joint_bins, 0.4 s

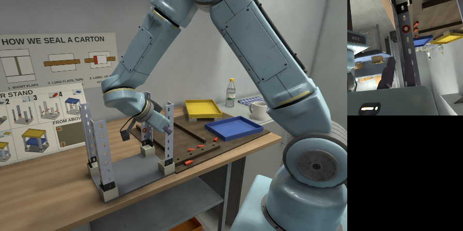R joints -2 32 15 113 -69 87 131, 464 -15 185, -24 -65 -72, 93 -37 2, 22. Torso joints 579. Base. Camera 90 480 480, 52 -77 -38, -83 -56 -1

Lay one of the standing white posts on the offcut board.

130 129 128 134 128 121 135 76 128 128 128 128
